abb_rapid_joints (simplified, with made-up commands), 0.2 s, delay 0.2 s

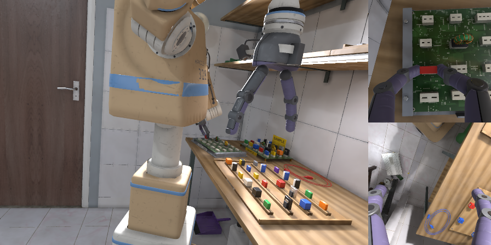R joints 150 59 -121 143 -81 34 129, 241 -342 1139, 0 0 -100, 77 64 0, 126, tips 0 -74 146, 0 74 147. L joints 25 21 106 86 39 -92 -26, 108 704 850, 43 28 -86, 54 -84 0, 19, tips 0 17 145, 0 -19 146. Torso joints 590. Base. Camera 158 -745 1204, -14 97 -19, 98 16 11
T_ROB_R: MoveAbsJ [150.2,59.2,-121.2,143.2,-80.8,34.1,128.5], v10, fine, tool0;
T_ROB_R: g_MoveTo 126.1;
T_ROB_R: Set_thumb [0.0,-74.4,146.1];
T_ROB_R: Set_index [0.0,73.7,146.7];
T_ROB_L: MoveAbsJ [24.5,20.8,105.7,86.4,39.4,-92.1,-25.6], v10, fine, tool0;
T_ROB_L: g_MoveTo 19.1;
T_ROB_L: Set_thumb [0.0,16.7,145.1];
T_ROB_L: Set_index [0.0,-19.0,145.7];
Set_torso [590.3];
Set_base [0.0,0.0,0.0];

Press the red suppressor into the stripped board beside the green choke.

T_ROB_R: MoveAbsJ [150.2,59.2,-121.2,143.2,-80.8,34.1,128.6], v10, fine, tool0;
T_ROB_R: Set_index [0.0,73.6,146.8];
T_ROB_L: MoveAbsJ [25.0,20.9,106.3,85.7,39.1,-91.1,-26.0], v20, fine, tool0;
T_ROB_L: g_MoveTo 4.6;
T_ROB_L: Set_thumb [0.0,-7.4,133.0];
T_ROB_L: Set_index [0.0,19.9,123.7];
Set_base [0.0,0.1,0.0];
